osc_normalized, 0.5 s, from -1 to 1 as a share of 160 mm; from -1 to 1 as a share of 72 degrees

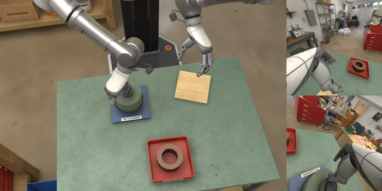R 669 -193 160, -1 0 -100, 61 -79 0, 27, tips 14 22 133, 16 84 135, 7 47 80, -11 43 71. L 656 84 301, 30 -37 -88, -77 -63 0, 79, tips 11 -3 134, 25 -99 136, 6 -99 136, -11 -99 131. Base. Camera 1233 -157 1236, -46 5 -89, 17 98 -4

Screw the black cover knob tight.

[-0.277, -0.005, 0.004, 0.000, 0.000, 0.000, 0.40, -0.006, -0.014, 0.002, 0.000, 0.000, 0.000, 0.000, 0.000, 0.000, 0.000, 0.000, 0.000, -0.004, -0.011, 0.003, 0.000, 0.000, 0.000, -0.53, 0.000, 0.000, 0.000, 0.000, 0.000, 0.000, 0.000, 0.000, 0.000, 0.000, 0.000, 0.000, 0.000, 0.000, -0.001]
